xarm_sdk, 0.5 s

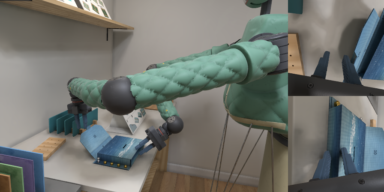R 558 133 35, 73 32 -60, 55 23 80, 25. L 869 111 107, -14 1 -99, -99 5 14, 29. Base. Camera 358 1085 517, 19 -96 -22, -98 -21 5
right.set_servo_cartesian([558.2, 132.9, 34.7, 126.9, -0.4, 113.4])
right.set_gripper_position(193)
left.set_servo_cartesian([869.1, 110.6, 106.9, 171.9, -0.1, -92.8])
left.set_gripper_position(222)
base.move(0.0, 0.0, 0.0)

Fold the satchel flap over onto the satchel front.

right.set_servo_cartesian([558.7, 133.0, 29.9, 127.9, -0.2, 113.4])
right.set_gripper_position(182)
left.set_servo_cartesian([822.7, 113.9, 113.7, 171.9, -0.2, -92.9])
left.set_gripper_position(550)
base.move(0.1, 0.0, 0.0)
